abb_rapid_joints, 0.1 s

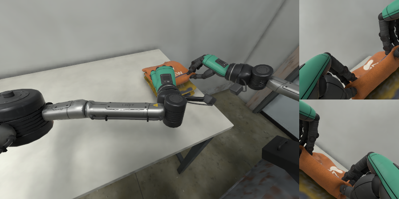R joints 61 73 -61 103 144 -15 -66, 604 -215 99, 45 46 -76, 60 48 64, 2, tips 19 35 124, 23 52 126, 4 51 126, -12 47 122, -28 49 109. L joints 83 12 -92 105 -6 -93 94, 557 -95 99, 64 -3 -77, -77 -4 -64, 2, tips 14 -34 124, 26 -50 126, 5 -52 127, -13 -47 122, -28 -49 109. Torso joints 179. Base. Head -4 36. Camera 176 -6 421, 67 -5 -74, -7 -100 1
T_ROB_R: MoveAbsJ [61.1,72.8,-60.6,102.9,143.7,-15.3,-66.3], vmax, fine, tool0;
T_ROB_R: g_MoveTo 1.9;
T_ROB_R: Set_thumb [18.6,35.0,124.4];
T_ROB_R: Set_index [23.1,52.3,126.2];
T_ROB_R: Set_middle [3.9,51.5,126.0];
T_ROB_R: Set_ring [-12.4,47.2,121.6];
T_ROB_R: Set_little [-27.9,48.7,108.9];
T_ROB_L: MoveAbsJ [83.4,11.5,-92.1,104.8,-5.8,-93.4,94.4], vmax, fine, tool0;
T_ROB_L: g_MoveTo 2.3;
T_ROB_L: Set_thumb [14.0,-33.7,124.1];
T_ROB_L: Set_index [25.6,-50.4,125.8];
T_ROB_L: Set_middle [4.8,-51.6,127.0];
T_ROB_L: Set_ring [-12.8,-47.4,122.0];
T_ROB_L: Set_little [-27.6,-49.2,108.8];
Set_torso [179.1];
Set_base [0.0,0.0,0.0];
Set_head [-3.9,36.1];

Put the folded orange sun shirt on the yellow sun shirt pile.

T_ROB_R: MoveAbsJ [55.4,73.6,-56.2,104.2,144.7,-14.7,-68.4], vmax, fine, tool0;
T_ROB_R: g_MoveTo 0.0;
T_ROB_R: Set_thumb [17.7,55.8,116.1];
T_ROB_R: Set_index [20.0,37.8,120.1];
T_ROB_R: Set_middle [4.4,45.0,122.5];
T_ROB_R: Set_ring [-12.4,47.9,121.6];
T_ROB_R: Set_little [-27.8,49.3,108.9];
T_ROB_L: MoveAbsJ [82.3,10.9,-93.2,105.1,-7.2,-94.6,95.1], vmax, fine, tool0;
T_ROB_L: g_MoveTo 0.2;
T_ROB_L: Set_thumb [17.3,-54.8,116.4];
T_ROB_L: Set_index [19.8,-36.4,119.7];
T_ROB_L: Set_middle [4.3,-42.2,121.9];
T_ROB_L: Set_ring [-12.7,-47.6,121.7];
T_ROB_L: Set_little [-27.8,-49.5,108.7];
Set_base [0.1,-0.2,0.0];
